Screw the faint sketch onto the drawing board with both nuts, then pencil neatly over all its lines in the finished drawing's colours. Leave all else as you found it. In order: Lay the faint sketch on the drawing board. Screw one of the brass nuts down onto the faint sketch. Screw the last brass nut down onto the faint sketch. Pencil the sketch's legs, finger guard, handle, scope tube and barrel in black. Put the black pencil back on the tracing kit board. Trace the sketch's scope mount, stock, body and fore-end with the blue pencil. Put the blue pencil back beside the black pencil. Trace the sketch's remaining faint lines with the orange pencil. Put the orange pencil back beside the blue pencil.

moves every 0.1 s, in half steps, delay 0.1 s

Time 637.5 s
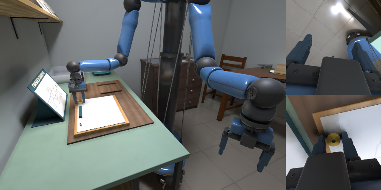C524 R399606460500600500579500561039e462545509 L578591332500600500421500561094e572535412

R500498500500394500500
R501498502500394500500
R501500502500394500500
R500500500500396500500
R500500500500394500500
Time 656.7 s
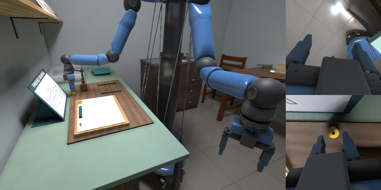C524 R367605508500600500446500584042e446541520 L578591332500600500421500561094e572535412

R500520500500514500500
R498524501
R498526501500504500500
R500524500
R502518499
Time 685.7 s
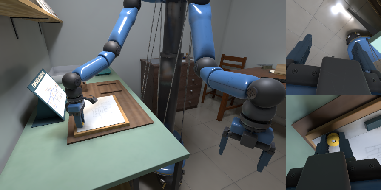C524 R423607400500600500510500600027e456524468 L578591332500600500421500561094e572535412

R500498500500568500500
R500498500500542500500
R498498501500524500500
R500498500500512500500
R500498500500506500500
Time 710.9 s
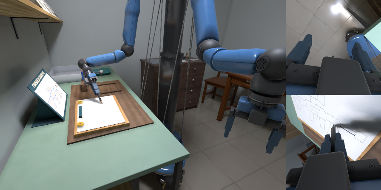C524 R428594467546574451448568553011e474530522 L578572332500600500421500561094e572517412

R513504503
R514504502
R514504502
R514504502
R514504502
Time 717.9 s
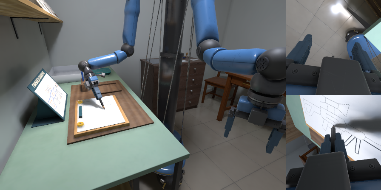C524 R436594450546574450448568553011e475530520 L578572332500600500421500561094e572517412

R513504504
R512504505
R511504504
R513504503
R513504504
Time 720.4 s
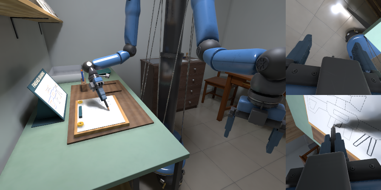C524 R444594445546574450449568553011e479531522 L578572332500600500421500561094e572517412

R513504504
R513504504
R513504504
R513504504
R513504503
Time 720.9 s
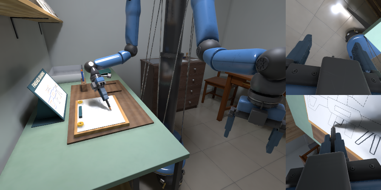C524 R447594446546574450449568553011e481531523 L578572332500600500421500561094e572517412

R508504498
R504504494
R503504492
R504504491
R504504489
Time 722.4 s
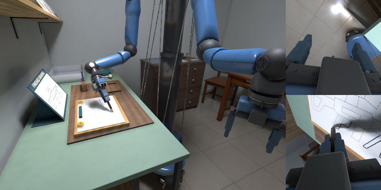C524 R449594441547573451449568552011e478531521 L578572332500600500421500561094e572517412

R487504500
R486504498
R486504498
R487504500
R487504500
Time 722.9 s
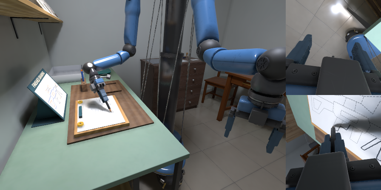C524 R446594440548573451449568552011e476530519 L578572332500600500421500561094e572517412

R487504500
R487504500
R487504500
R486504498
R486504498
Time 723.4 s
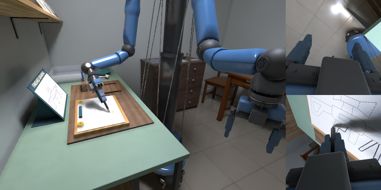C524 R444594440548573451449568552011e475530518 L578572332500600500421500561094e572517412

R486504498
R487504500
R487504500
R487504500
R485504501
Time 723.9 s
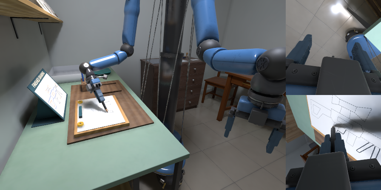C524 R441594440548573451449568552011e473530517 L578572332500600500421500561094e572517412

R485504501
R487504500
R488504499
R488504499
hold
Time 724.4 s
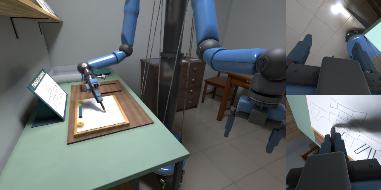C524 R439594440548573451449568552011e471529516 L578572332500600500421500561094e572517412

hold
hold
R496496497
R497492499
R507492510
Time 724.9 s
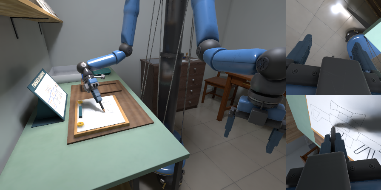C524 R438593439546574452448567553011e471530516 L578572332500600500421500561094e572517412

R515496521
R518500527
R514502524
R508506516
R502510508
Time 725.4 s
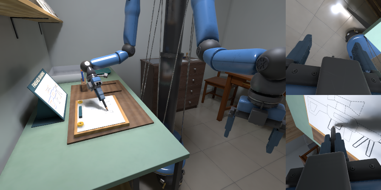C524 R441594445546574451448567553011e476530520 L578572332500600500421500561094e572517412

R496508502
R491506500
R490504498
R487504497
R487504497
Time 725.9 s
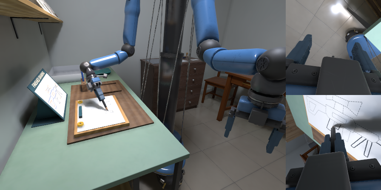C524 R440594445548573451449568552011e474530519 L578572332500600500421500561094e572517412

R487504497
R488504499
R488504499
R487504497
R487504497
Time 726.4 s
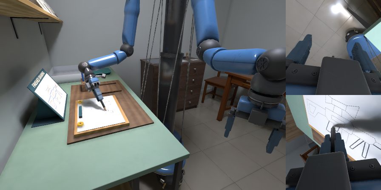C524 R438594445548573451449568552011e472530518 L578572332500600500421500561094e572517412

R488504499
R488502499
R492496497
R494492496
R486492498
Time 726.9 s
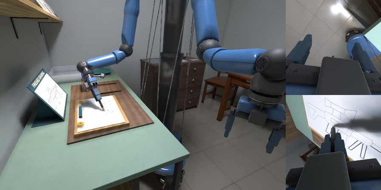C524 R436593444546574452448567553011e472530517 L578572332500600500421500561094e572517412

R470496502
R452500507
R441500508
R449500506
R464502505
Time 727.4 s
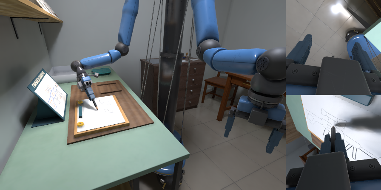C524 R424593445547574451448567553011e463528513 L578572332500600500421500561094e572517412

R483506506
R496508505
R502506499
R504506494
R504504491
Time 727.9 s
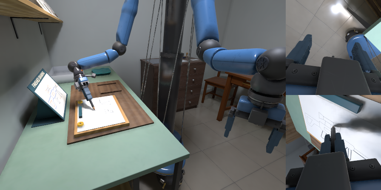C524 R422594446547574451448568553011e460527512 L578572332500600500421500561094e572517412

R505506488
R507506487
R507504487
R507504487
R505506488
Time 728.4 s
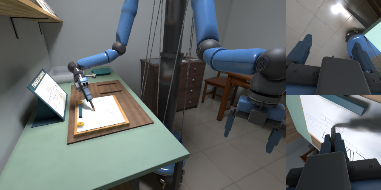C524 R423594443547574451448567553011e460527511 L578572332500600500421500561094e572517412

R505506488
R505504488
R505504488
R507506487
R507506487
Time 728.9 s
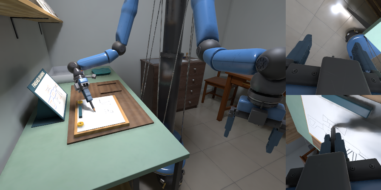C524 R423594441547574451449568553011e460526510 L578572332500600500421500561094e572517412

R506504490
R506504490
R507506487
R507506487
R506506490
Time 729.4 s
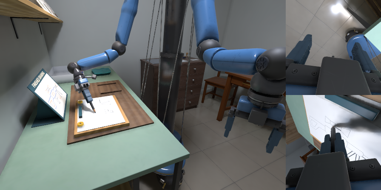C524 R424594438547574451448568553011e460526509 L578572332500600500421500561094e572517412

R506504490
R507504487
R507506487
R504506491
R500504496
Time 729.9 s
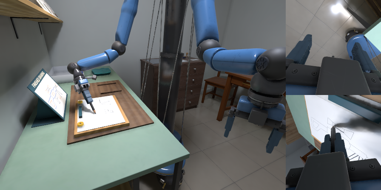C524 R425594436547574451448568553011e460526509 L578572332500600500421500561094e572517412

R495504496
R491504496
R488504495
R489504496
R491504496
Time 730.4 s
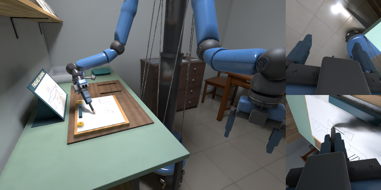C524 R424594435548573451449568552011e457525507 L578572332500600500421500561094e572517412

R492504497
R492504497
hold
R495504498
hold
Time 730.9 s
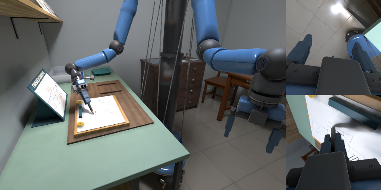C524 R423594435548573451449568552011e456525506 L578572332500600500421500561094e572517412

hold
R497504504
R498504510
R497504513
R497504513504500503500
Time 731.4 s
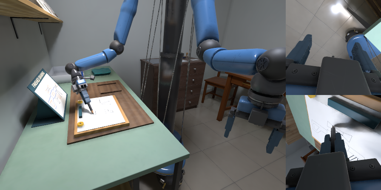C524 R422594436547573450449568552011e457525508 L578572332500600500421500561094e572517412

R497504513
R497504513
R497504513
R496504511
R496504511
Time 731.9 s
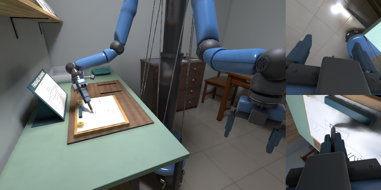C524 R421594438547573451449568552011e457525509 L578572332500600500421500561094e572517412

R497504513
R497504513
R497504513
R496504511
R496504511
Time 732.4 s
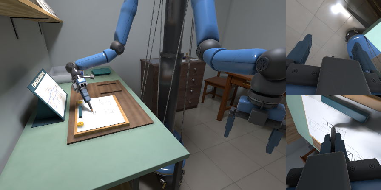C524 R420594441547573451449568553011e457526510 L578572332500600500421500561094e572517412

R497504513
R497504513
R496504511
R496504511
R496504511
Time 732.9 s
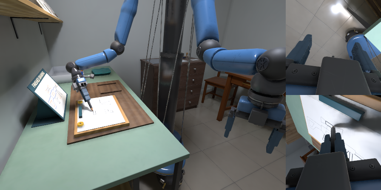C524 R419594443547573451449568552011e457526510 L578572332500600500421500561094e572517412

R497504513
R496504511
R498504510
R504504507
R512504505
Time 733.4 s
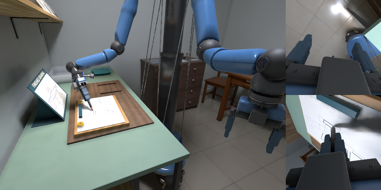C524 R419594445546573450449568553011e458526511 L578572332500600500421500561094e572517412

R513504504
R516504505
R515504503
R513504503
R510498502
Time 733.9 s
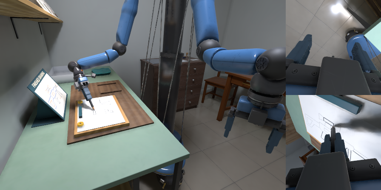C524 R421594446546574451448567553011e461527513 L578572332500600500421500561094e572517412

R505494502
R501492511
R499496530
R496500554
R493500571
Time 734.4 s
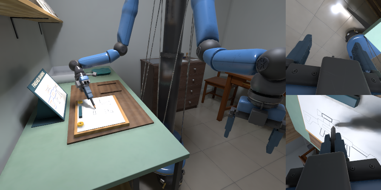C524 R421593452546574452448567553011e463528515 L578572332500600500421500561094e572517412

R494500577
R494500572
R495502556
R497502538
R498506519
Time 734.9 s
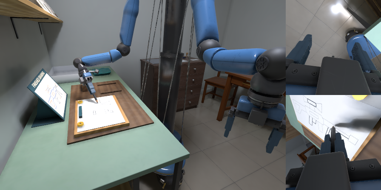C524 R420593469546574452448567553011e467529520 L578572332500600500421500561094e572517412

R500510509
R498508505
R499506507
R498504510
R497504513 L498498501
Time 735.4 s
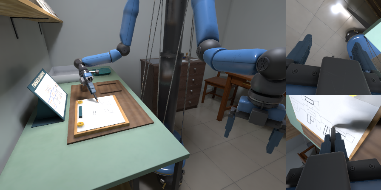C524 R420594471547573450449568552011e466529521 L578572332500600500421500561094e572517412

R495504512
R495504512
R496504511
R496504511
R496504511
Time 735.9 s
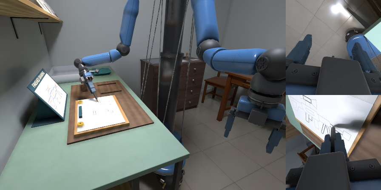C524 R419594474547573450449568552011e466529521 L578572332500600500421500561094e572517412

R496504511
R495504512
R495504512
R495504512
R496504511
